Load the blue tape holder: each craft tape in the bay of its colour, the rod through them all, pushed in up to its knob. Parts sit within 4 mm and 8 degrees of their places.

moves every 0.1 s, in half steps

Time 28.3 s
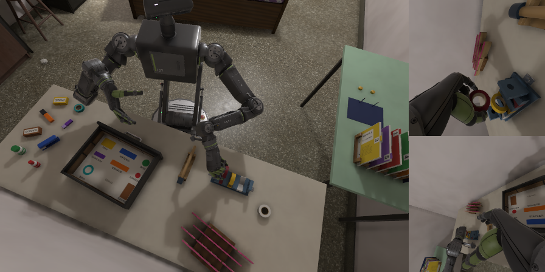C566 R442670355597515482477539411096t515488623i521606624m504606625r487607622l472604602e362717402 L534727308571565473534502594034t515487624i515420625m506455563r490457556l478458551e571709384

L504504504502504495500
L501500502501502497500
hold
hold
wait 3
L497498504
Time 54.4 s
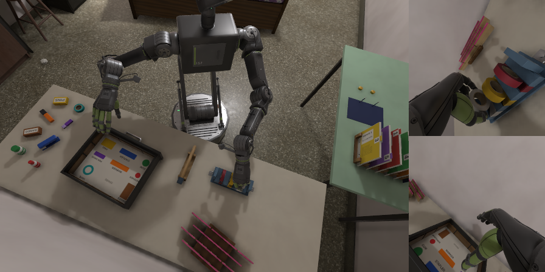C566 R415690348495587451490450414096t515488623i521606624m504606625r487607622l472604602e386708442 L558742299541589482536502593035t515488624i515421625m506455563r490457556l478459551e582704397

L501510502
L503512501
L501512502
L501510502
L501508502
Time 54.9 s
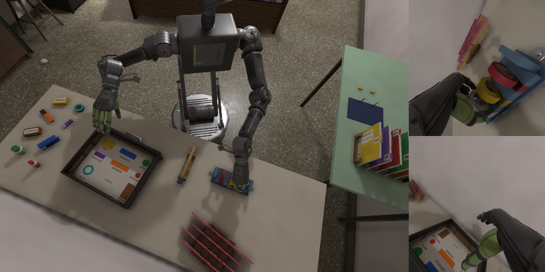C566 R415690348495587451490450414096t515488623i521606624m504606625r487607622l472604602e386708442 L558746299541589482536502593035t515488624i515421625m506455563r490457556l478459551e581705398

hold
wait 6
L501496502t501490499i501509499
Lt500501500i500501500
L501496502t500502500i500498500
Lt500504500i500496500
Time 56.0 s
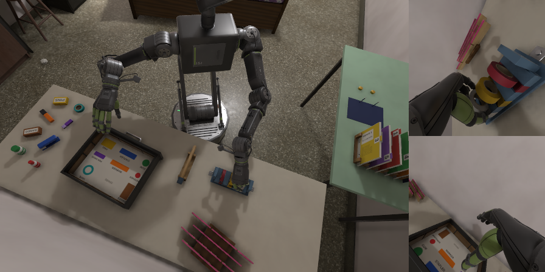C566 R415690348495587451490450414096t515488623i521606624m504606625r487607622l472604602e386708442 L558746299541589482536502593038t515490624i515420625m506455563r490457556l478459551e581705398

Lt500505500i500493500m500501503r500501502l500501501
Lt500504500m500500506r500503503l501503503
Lt500501500i500497500m500500506r500501505l501502505
Lt500499500m500500506r500501503
Lm500501505r500500502
